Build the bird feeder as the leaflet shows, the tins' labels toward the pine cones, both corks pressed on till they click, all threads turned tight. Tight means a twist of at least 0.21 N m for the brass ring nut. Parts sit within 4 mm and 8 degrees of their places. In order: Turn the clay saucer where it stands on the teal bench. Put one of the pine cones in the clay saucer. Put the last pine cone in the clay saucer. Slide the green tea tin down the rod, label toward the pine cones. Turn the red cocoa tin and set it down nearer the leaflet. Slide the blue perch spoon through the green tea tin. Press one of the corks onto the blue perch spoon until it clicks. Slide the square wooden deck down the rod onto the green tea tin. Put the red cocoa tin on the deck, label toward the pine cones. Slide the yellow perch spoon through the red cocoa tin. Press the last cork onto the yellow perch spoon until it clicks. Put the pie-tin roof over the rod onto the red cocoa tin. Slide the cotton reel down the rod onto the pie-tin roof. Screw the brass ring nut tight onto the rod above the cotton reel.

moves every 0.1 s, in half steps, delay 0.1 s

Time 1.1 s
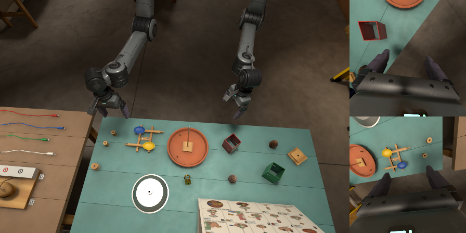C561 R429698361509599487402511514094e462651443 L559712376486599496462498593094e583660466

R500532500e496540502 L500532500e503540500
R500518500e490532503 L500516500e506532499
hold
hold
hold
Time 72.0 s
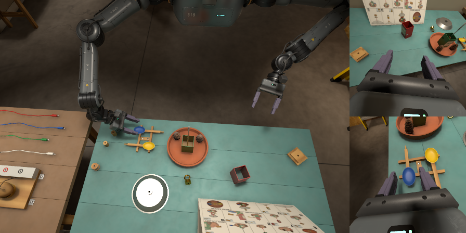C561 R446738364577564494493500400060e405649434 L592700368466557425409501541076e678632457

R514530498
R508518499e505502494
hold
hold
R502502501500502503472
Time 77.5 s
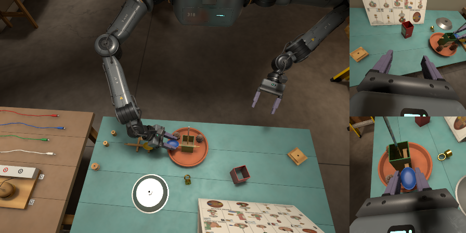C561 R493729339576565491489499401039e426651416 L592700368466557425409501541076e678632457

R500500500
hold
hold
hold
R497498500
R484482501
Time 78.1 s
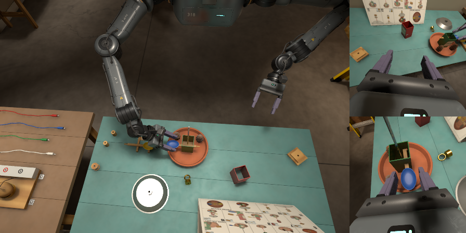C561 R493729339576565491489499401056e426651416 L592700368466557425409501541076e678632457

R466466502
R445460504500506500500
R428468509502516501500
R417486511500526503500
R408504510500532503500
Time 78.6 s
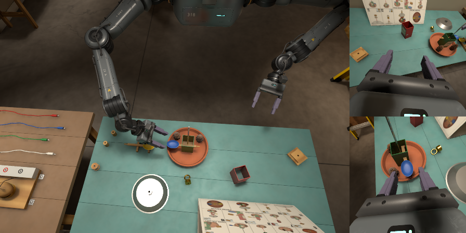C561 R477721341573566482478499403056e413646425 L592700367466557425409500541076e678632457

R406512510500536503500
R407512508500538503500
R404510509499538502500
R404510509498536499500
R404510509498536499500
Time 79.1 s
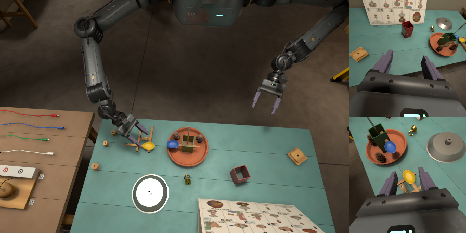C561 R451724344562567459446498416056e399647443 L592700368466557425409500541076e678632457

R406510510497536498496
R404510509495538496500
R404510509495538496494
R403508510495536494500
R404508512495534494496
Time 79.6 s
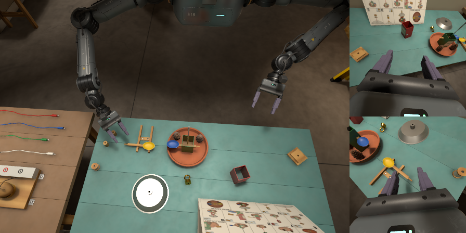C561 R424726346546563437420498440050e393647459 L592700368466557425409500541076e678632457

R407510511494534495500
R414508509494532495500
R432506507495526494500
R449504505495518496500
R476502502498510499500
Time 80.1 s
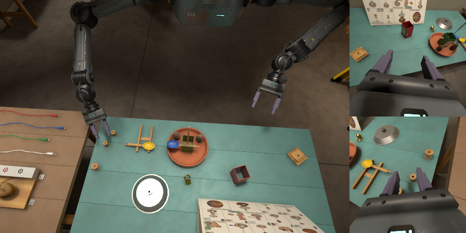C561 R404728349530558424407500463046e390647466 L592700368466557425409500541076e678632457

R494502501500504500497
hold
R500500500
hold
hold
hold
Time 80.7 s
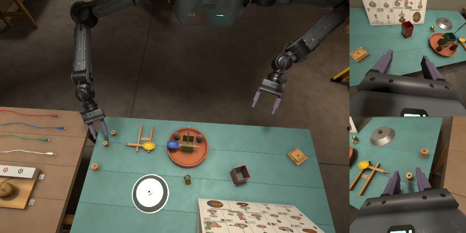C561 R403728349529558424407500464043e390647467 L592700368466557425409500541076e678632457

R503516492
R506532485
R511540481
R510540480
R507538483
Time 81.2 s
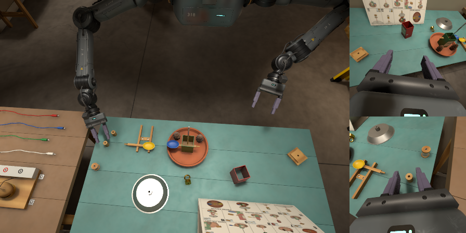C561 R405736345529558424407500464043e393653461 L592700368466557425409501541076e678632457

R506530485
R503518492
hold
R497500500
R498498499498500499470
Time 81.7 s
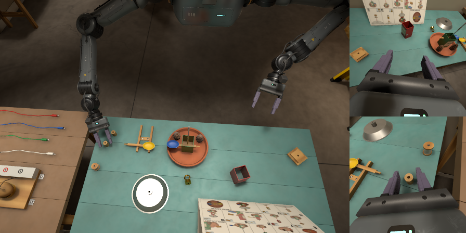C561 R405740343529558424407500464043e395656458 L592700368466557425409500541076e678632457

hold
R502500501500500500500
hold
R500500500
hold
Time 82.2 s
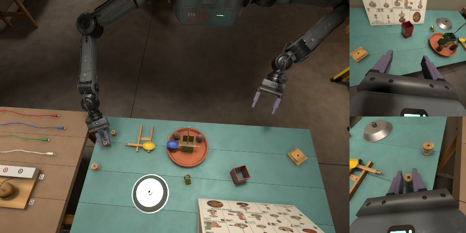C561 R405740343529557423407500464020e395656459 L592700368466557425409500541076e678632457

hold
hold
R500500500500500500493
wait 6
R503476502501500498500 L475502507500506503500
R511454506501502496500 L447506515499512504500
R530452517503502485500 L421508523500518507500
R557464530509504472500 L405510527500524507497e483506438
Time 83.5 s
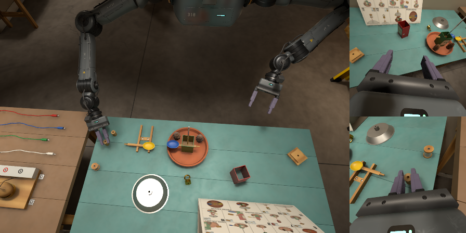C561 R407734344530557423406503465019e393652462 L584701370460556427412498547076e676633451

R573474536511504466500 L401510529500526507500e473508425
R576478539511504466500 L399508530498526509500e469514425
R573480539511504466500 L397510531498524509500e465522427
R573480539511504466500 L396510533498524509500e457524424
R576480539512504467500 L397508531498526509490e452526427
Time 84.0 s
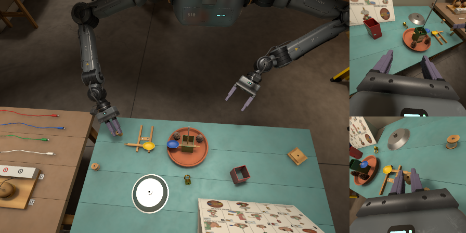C561 R429726355546552428412538472019e390648469 L553704379439551440427492568073e667638430

R576478539513504465500 L397508531498526509485e448526429
R573478539513504465500 L399510532497524510500e444532434
R572480541515502466500 L398510534497524510493e439534438
R573480539515502469500 L399508532497524510500e434532441
R576480539517502467500 L399506532497524510491e430532446
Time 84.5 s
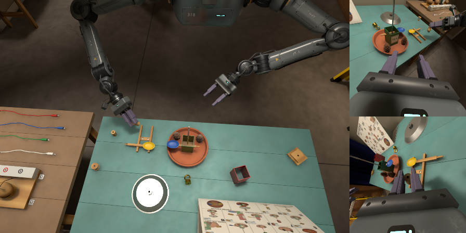C561 R447721365557545432426565481019e389646473 L528707387423544454444488582051e650646412

R575480540517500467500 L405508532497524510500e432532455
R575478540517500467500 L410508531498522509496e434530461
R573478539518500469500 L428506524498518509500e444524471
R573478539520500470500 L450504518498512506500
R575480540520498470500 L477502508499506502500
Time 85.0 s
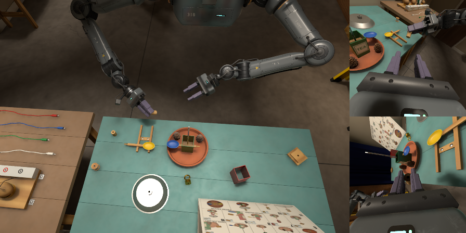C561 R468715376569537438449586494019e389647475 L505709395412536469462486591038e634653403

R575480540520498470500 L493500502
R572480538520498470500
R565482536519498474500
R553484529515498479500
R536488519511498486500
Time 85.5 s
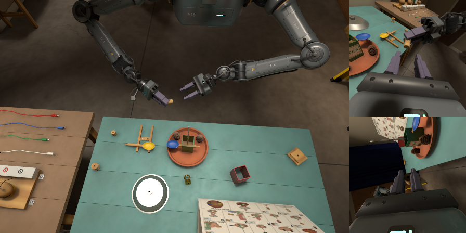C561 R487710386579528445473596511019e390651474 L503709395412536470463486592038e633653402

R517494510506500492500
hold
hold
hold
L488504496500502500500
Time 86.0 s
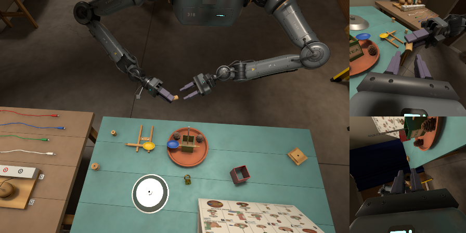C561 R490709388580526446479597515019e390651474 L503709395412536470463486592038e633653402

L474506491
L467508491501502498500
L470510490
L476510492
L479510495
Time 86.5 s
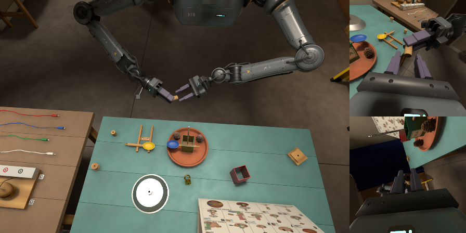C561 R490709388580526446478597514019e390651474 L496711393411537472465486592038e626655399

L488506496
hold
hold
L500500500500500500475
hold
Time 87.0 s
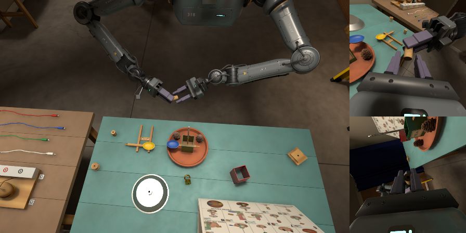C561 R490709388580526446478597514019e390651474 L494712393412537472465486592038e625656399

R500500500
hold
hold
hold
hold
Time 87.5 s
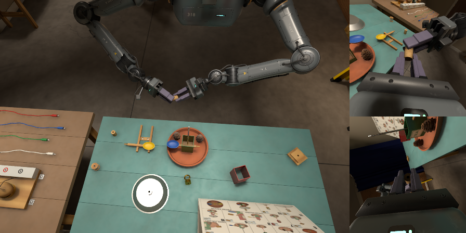C561 R490709388580526446478597515019e390651474 L494712393412537471464486592020e625656399

L500500500500500500492
hold
hold
R500500500500500500518
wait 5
R490496507
R470490520
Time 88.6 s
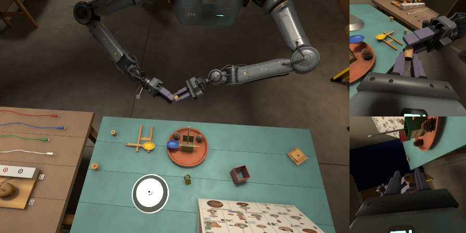C561 R490709388580526446478597514037e390651475 L494712393412537472464486592020e625656399

R455488524496496502500
R453492517489492504500
R465500497481488509500 L507502490500502500500
R485510474476484512500 L521506471500506497500
R497514460472482514494 L536512452496512495500
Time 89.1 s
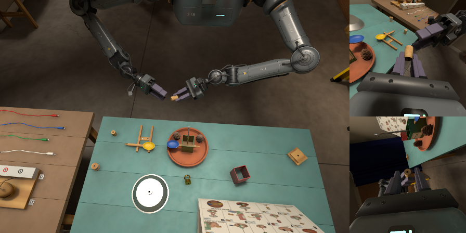C561 R480708391582525449473596503037e388645478 L495712391411537473466486593020e626654399

R499516457469480515500 L546516437496516492500e524458498
R498518459469480515487 L552520429497516490500e522454497
R498518459471482513500 L555522426496516489500
R498518459471482513491e514522458 L556522424494518491500
R500518460471482513500 L556520424496518492500
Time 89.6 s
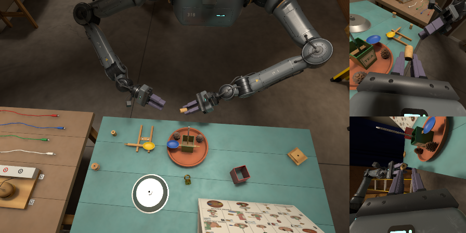C561 R479712379588523458463588471019e392653468 L508717373411543484479492597020e632644399

R498516459468482513493 L557520423496518492500
R497516460469482512500 L556520424496518492500
R495518459470482510496 L555522426496518492500
R498518459468482509500 L553520425496518492500
R498516459466482509494 L555520426496518492500
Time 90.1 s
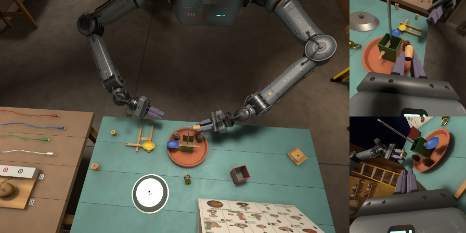C561 R479717368592521467462570440006e397659455 L523723352413549498495497600020e628642397

R497516460467484511500 L552520429496516492500
R497516460468484509500 L543518442496514492500
R497518460468482506500 L532512457496510495500
R498518459466482505500 L521508471497506498500
R498518459466482505500
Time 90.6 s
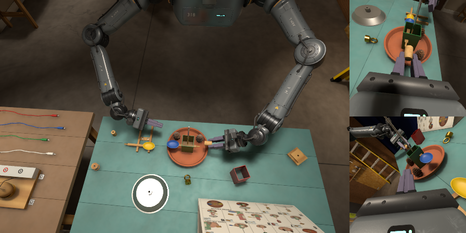C561 R478721357595519477470545416000e406662441 L535727336416554507508500600020e620644394

R497518460466484505500
R497516460466484505500
R497518460466484505500
R498518459468484503500
R498514466473486503500
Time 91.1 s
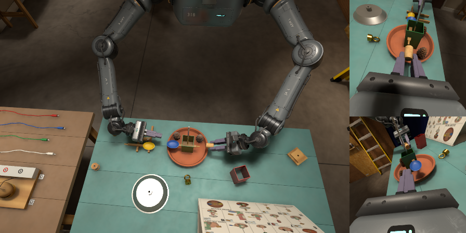C561 R477727345598517487485511402000e421665426 L536727335417555507509501600020e620644394

R499510474479490502500
R498508486486494502500 L500500500
hold
hold
hold
